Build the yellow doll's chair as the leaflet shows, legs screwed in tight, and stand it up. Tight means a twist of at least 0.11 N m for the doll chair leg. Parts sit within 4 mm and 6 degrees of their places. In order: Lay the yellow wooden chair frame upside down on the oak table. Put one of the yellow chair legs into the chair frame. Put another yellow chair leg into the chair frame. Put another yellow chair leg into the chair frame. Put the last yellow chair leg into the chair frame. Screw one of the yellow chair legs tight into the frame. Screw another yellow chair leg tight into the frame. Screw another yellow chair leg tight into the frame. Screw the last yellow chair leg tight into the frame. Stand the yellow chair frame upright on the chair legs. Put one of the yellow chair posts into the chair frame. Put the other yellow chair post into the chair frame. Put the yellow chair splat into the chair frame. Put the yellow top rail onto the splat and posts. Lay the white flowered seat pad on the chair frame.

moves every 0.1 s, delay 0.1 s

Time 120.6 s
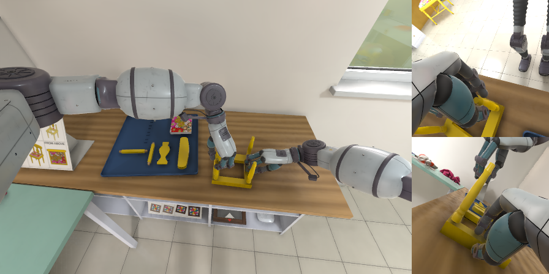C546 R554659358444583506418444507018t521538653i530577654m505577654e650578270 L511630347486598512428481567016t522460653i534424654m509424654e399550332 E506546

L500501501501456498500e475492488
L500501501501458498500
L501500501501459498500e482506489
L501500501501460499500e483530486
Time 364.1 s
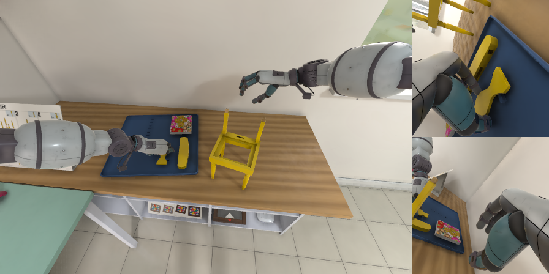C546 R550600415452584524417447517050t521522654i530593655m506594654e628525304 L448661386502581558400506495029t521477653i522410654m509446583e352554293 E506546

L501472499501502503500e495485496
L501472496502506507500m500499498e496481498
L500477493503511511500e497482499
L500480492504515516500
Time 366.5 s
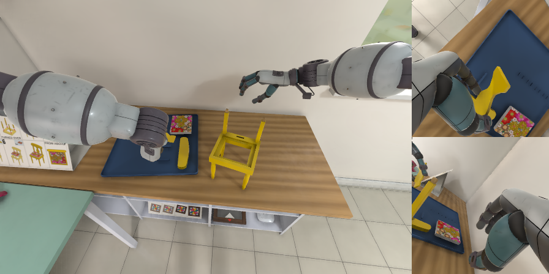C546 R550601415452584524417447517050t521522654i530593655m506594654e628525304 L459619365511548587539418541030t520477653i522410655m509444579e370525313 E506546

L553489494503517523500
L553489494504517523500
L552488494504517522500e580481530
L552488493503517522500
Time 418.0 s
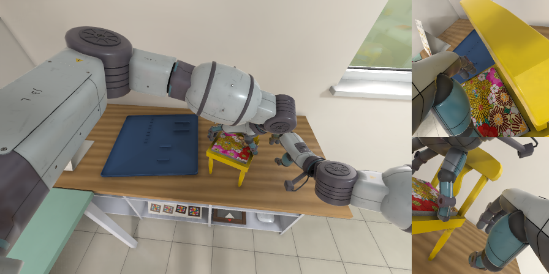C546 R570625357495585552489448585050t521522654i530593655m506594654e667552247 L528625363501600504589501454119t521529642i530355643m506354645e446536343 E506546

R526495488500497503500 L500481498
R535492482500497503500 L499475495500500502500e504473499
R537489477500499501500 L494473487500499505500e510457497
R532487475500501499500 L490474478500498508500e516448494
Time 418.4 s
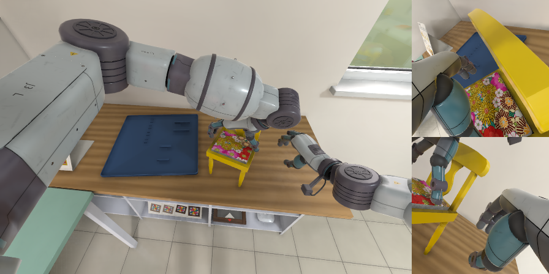C546 R579623352490585551487448584050t521522654i530593655m506594654e670548232 L528618362500600504589502454119t521529642i530355643m506354645e446530342 E506546

R523490480500503498500 L483479470499496510500e520447491
R513493487499503498500 L477482466498496510500e519446488
R505497494 L470480468499498505500e497452488
L466477472499501499500e472464490
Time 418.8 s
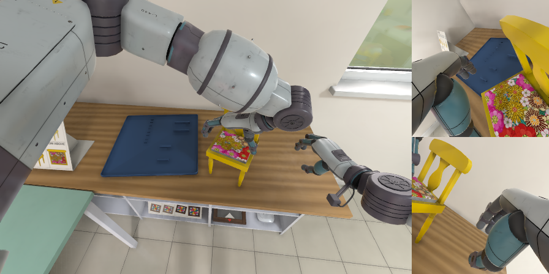C546 R590619344493585551489448585050t521522654i530593655m506594654e672544218 L520609351488599504590513458119t521529642i530355643m506354645e452508339 E506546

R499500500e500499501 L463476476499502494500e458462487
Re500501500 L464477479499503491500e454460483
L473481484500503492500e460471485
L483487490500502495500e471484490
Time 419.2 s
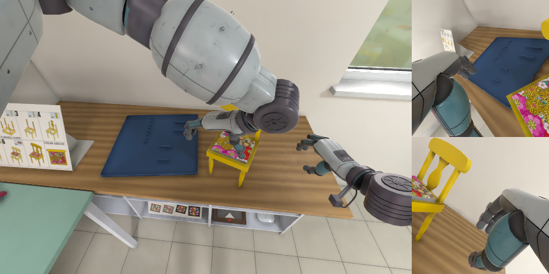C546 R590618343494586551489449585050t521522654i530593655m506594654e673544217 L507600340495600505589506455119t521529642i530355644m506354645e438491333 E506546

L493496496e484496497
L499499500e495501500
L501501501499500500500e499500500
hold
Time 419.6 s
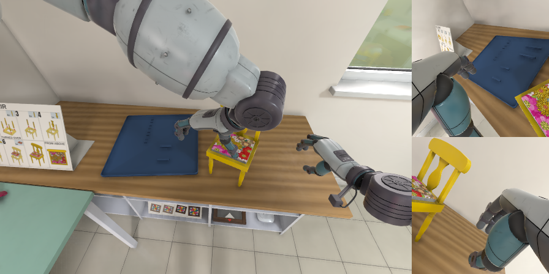C546 R590619343494586551489449585050t521522654i530593655m506594654e672544217 L503596337500600505588502453119t521529642i530355644m506354645e430488331 E506546

hold
hold
hold
hold
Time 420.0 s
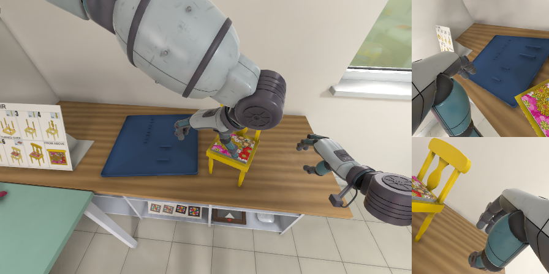C546 R590618343494586551489449585050t521522654i530593655m506594654e672544217 L503596337500600505588502453119t521529642i530355644m506354645e430488331 E506546

hold
hold
hold
hold
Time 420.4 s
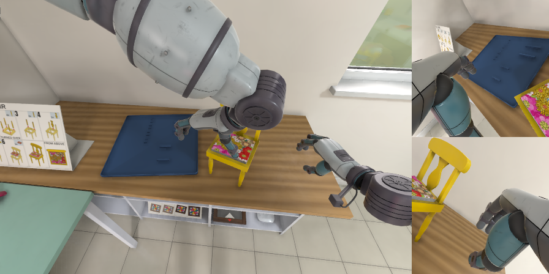C546 R590618343494586551489449585050t521522654i530593655m506594654e672544217 L503596337500600504588502453119t521529642i530355644m506354645e430488330 E506546

hold
hold
hold
hold
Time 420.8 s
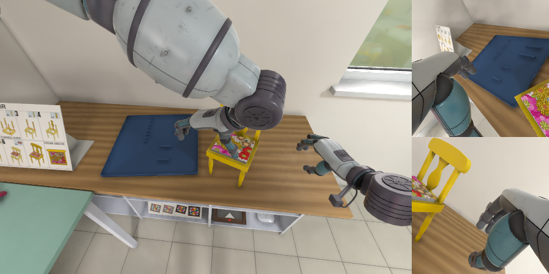C546 R590618343494586551489449585050t521522654i530593655m506594654e672544217 L503596337500600504588502453119t521529642i530355644m506354645e430488330 E506546

hold
hold
hold
hold
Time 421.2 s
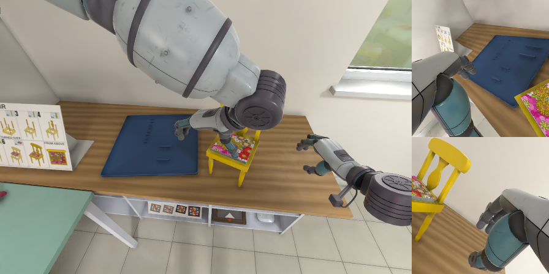C546 R590618343494586551489449585050t521522654i530593655m506594654e672544217 L503596337500600504588502453119t521529642i530355644m506354645e430488330 E506546

done
